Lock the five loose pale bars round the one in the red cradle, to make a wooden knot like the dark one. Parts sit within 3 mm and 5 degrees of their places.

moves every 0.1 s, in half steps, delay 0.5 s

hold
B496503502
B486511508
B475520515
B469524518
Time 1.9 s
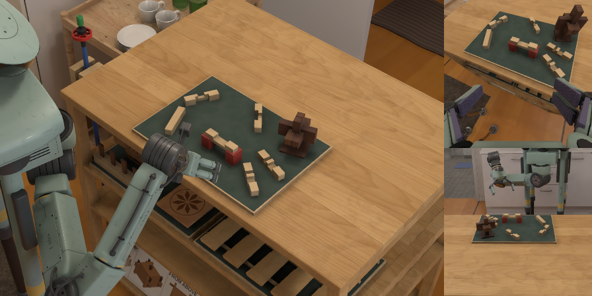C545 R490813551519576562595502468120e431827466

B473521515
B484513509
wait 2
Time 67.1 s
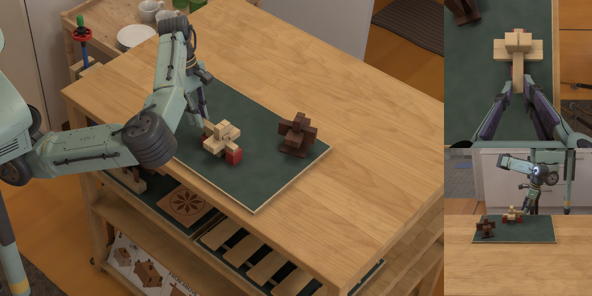C545 R495824606525594477432500426019e469773530

R509500492
R509500492
R509500492
R509500492e496496492
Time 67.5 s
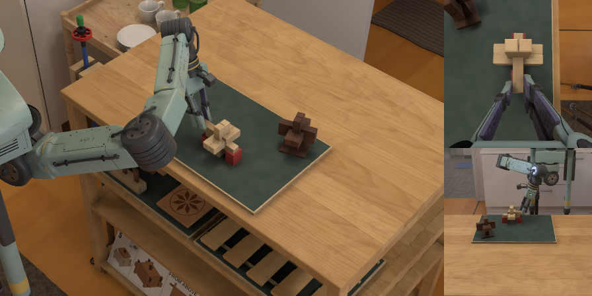C545 R497824604525594477432500426019e469773529

R507500492e496496492
R509502492e496498492
R508500494
R506500494
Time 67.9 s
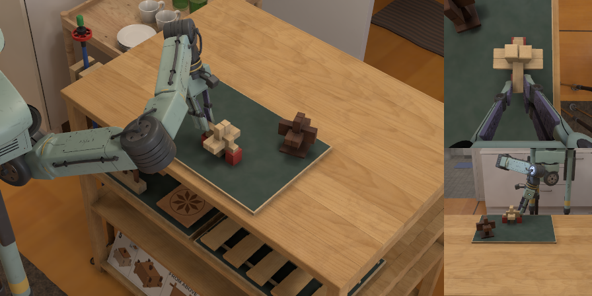C545 R499824603525594477432500426019e469774528

R506500496
R503500497
hold
hold
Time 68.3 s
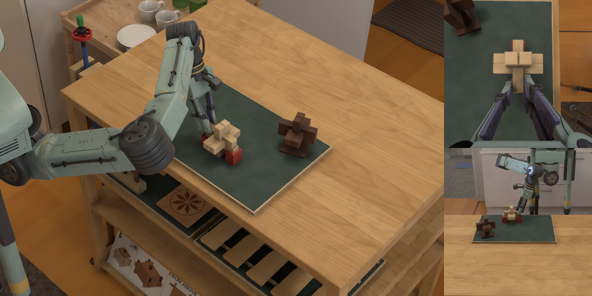C545 R500824601525594477432500426019e468773527

hold
hold
R500500500500500500515
hold
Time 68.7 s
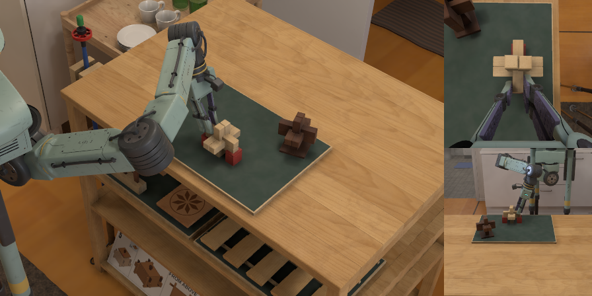C545 R501824600525594477432500426019e468773526

hold
hold
hold
hold
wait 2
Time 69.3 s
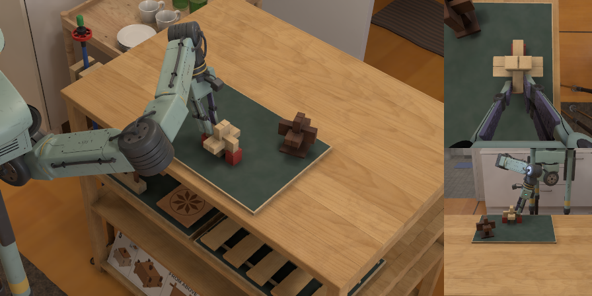C545 R501824600525594477432500426032e468773526

R497484503
R491462508503498499526
R487440506509496497500
R484426503518496497500e479478474
R484426497522494497500
R487434496522492497500
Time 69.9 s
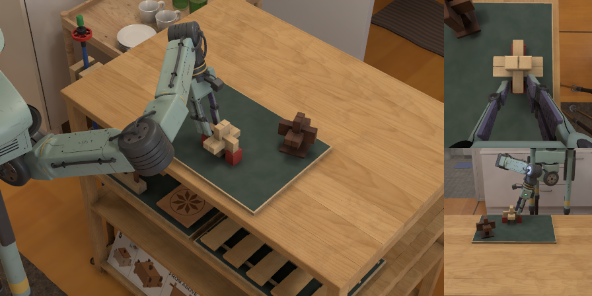C545 R501823601525594477432500426034e468773526

R492456498516494497500
R496476499509498499500
R498488499
R498494499502500501500
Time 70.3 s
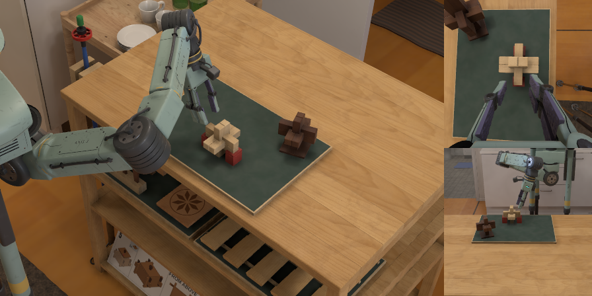C545 R498810602527595486434508425052e464769521

hold
hold
hold
hold
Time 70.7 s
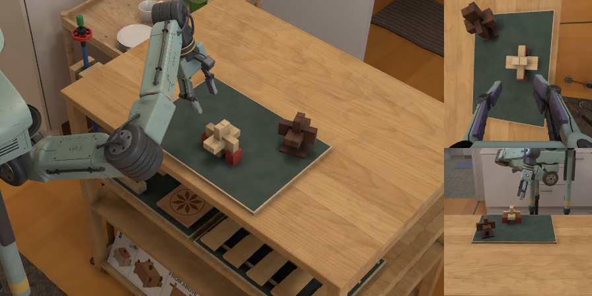C545 R496801601530595497437518424060e462769517

hold
hold
hold
hold
